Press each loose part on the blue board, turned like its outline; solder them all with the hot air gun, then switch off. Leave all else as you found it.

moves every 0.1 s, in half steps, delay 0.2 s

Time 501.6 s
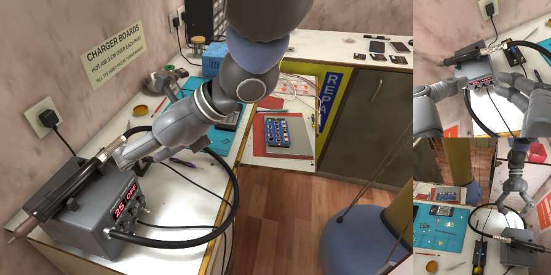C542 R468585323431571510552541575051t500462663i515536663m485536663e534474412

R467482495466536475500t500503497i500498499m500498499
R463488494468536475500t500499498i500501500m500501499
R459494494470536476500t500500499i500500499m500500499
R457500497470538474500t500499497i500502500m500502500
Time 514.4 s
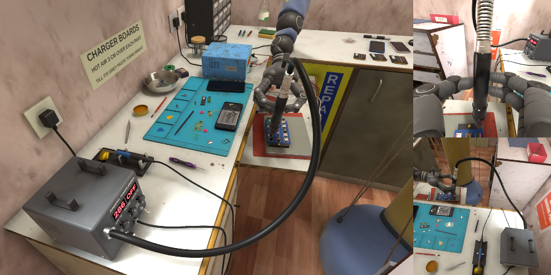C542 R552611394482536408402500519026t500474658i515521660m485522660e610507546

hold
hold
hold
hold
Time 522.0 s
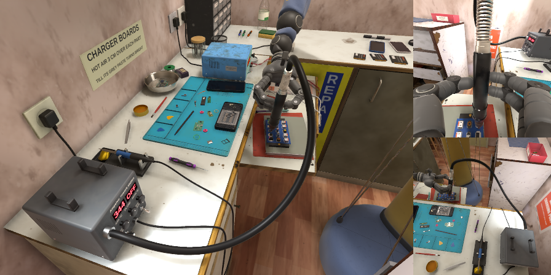C542 R553612400482536408402500519026t500473659i515521659m485522659e613504548

R506490523
R509488529
R508488527
R504492515
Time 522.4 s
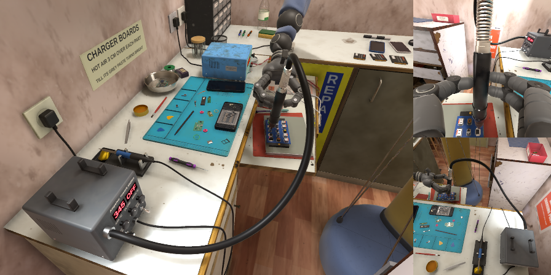C542 R553611402482536408402500519026t500473659i515521659m485522659e615502549

hold
hold
hold
hold
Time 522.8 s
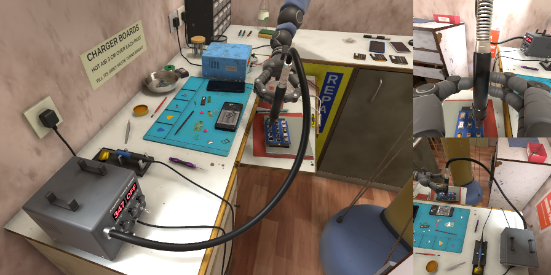C542 R554610407482536408402500519026t500473659i515521659m485522659e617500550

R504496499
hold
hold
hold
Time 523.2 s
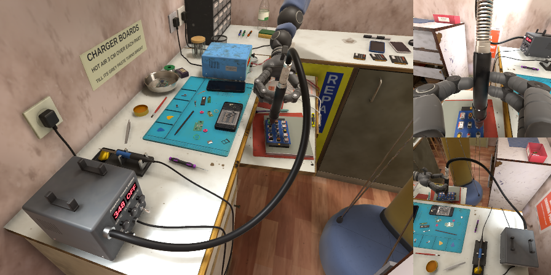C542 R554610407482536408402500519026t500473659i515521659m485522659e617500550

hold
hold
Rt500513494m500491497
hold
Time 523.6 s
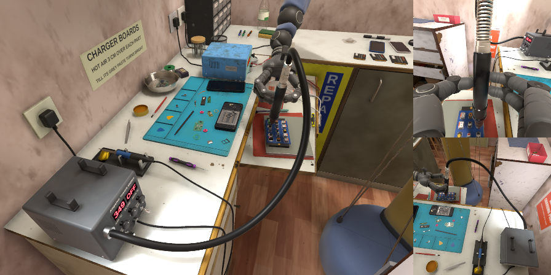C542 R554610407482536408402500519026t500473659i515521659m485522659e617500550

hold
hold
hold
hold
hold
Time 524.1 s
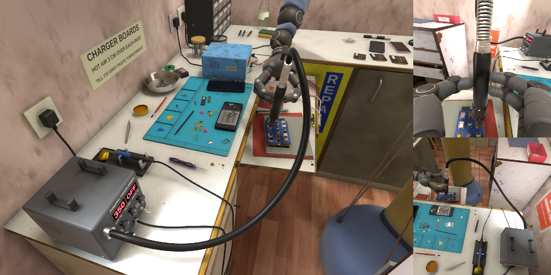C542 R554610407482536408402500519026t500473659i515521659m485522660e617500550

hold
hold
hold
hold
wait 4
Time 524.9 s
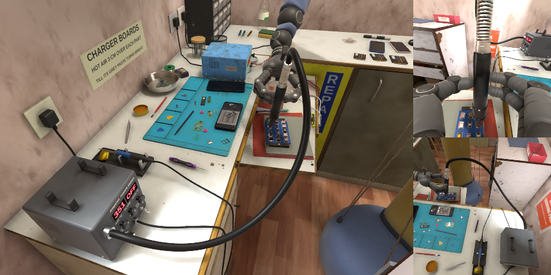C542 R554610407482536408402500519026t500473659i515521659m485522660e617500550

hold
hold
hold
hold
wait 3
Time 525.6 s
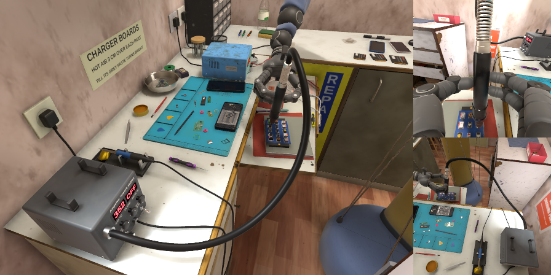C542 R554610407482536408402500519026t500473659i515521659m485522660e617500550

hold
hold
hold
hold
hold
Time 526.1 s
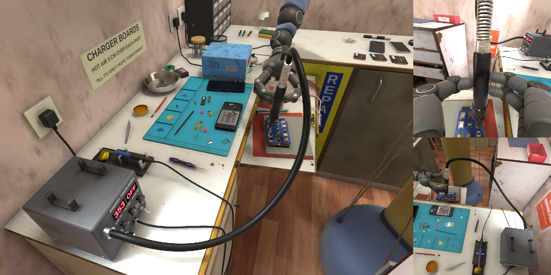C542 R554610407482536408402500519026t500473659i515521659m485522660e617500550

hold
hold
R504500512
R506504523
R506504527
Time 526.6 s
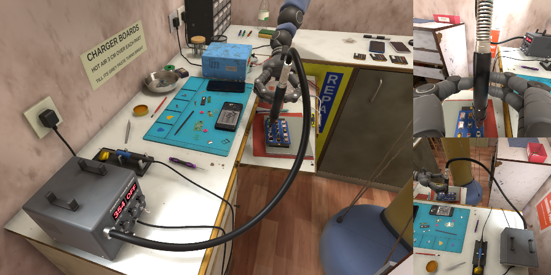C542 R554610407482536408402500519026t500473659i515521659m485522660e617500550

R504504526
R503502516
R503498504
hold
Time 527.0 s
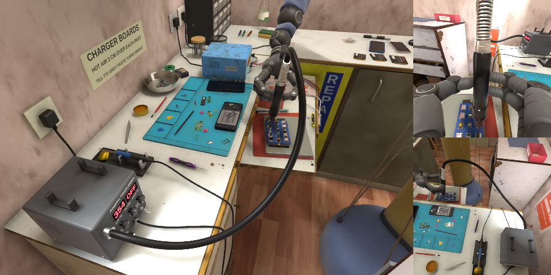C542 R555612413482536408402500519026t500473659i515521659m485522660e619498551

hold
hold
hold
hold
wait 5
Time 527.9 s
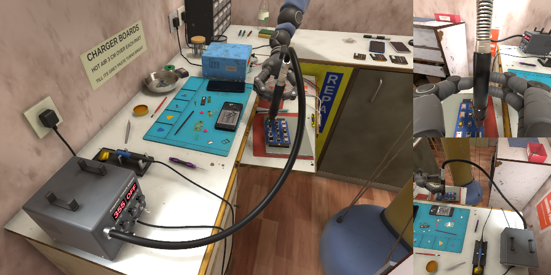C542 R555612413482536408402500519026t500473659i515521659m485522660e619497551

hold
hold
hold
hold
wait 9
